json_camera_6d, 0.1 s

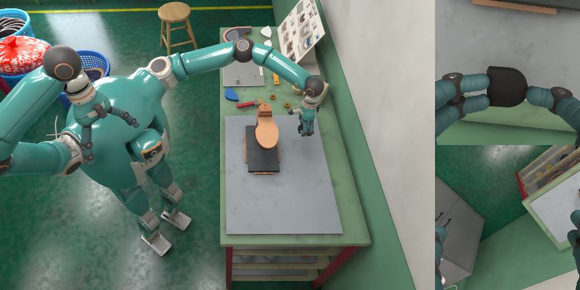R -270 -12 820, 19 66 73, 57 -68 46, 126, tips 0 -75 146, 12 74 147, -12 74 147. L 362 -70 1350, 4 60 80, -6 -80 60, 34, tips 0 26 130, 12 -25 131, -12 -25 131. Base. Camera 1225, -2 -58 -81
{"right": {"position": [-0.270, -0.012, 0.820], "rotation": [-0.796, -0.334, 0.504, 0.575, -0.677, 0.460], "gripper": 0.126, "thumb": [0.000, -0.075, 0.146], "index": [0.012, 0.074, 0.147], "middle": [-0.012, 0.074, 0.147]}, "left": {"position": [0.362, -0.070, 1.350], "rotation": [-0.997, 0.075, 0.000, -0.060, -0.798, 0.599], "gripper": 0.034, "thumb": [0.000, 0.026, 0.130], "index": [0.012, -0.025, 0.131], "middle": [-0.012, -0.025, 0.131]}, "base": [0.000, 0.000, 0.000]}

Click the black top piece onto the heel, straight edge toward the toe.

{"right": {"position": [-0.270, -0.012, 0.820], "rotation": [-0.796, -0.333, 0.505, 0.575, -0.677, 0.460], "gripper": 0.126, "thumb": [0.000, -0.075, 0.146], "index": [0.012, 0.074, 0.147], "middle": [-0.012, 0.074, 0.147]}, "left": {"position": [0.336, -0.103, 1.320], "rotation": [-0.999, 0.053, 0.000, -0.043, -0.799, 0.599], "gripper": 0.019, "thumb": [0.000, 0.015, 0.125], "index": [0.012, -0.016, 0.127], "middle": [-0.012, -0.016, 0.127]}, "base": [0.000, 0.000, 0.000]}
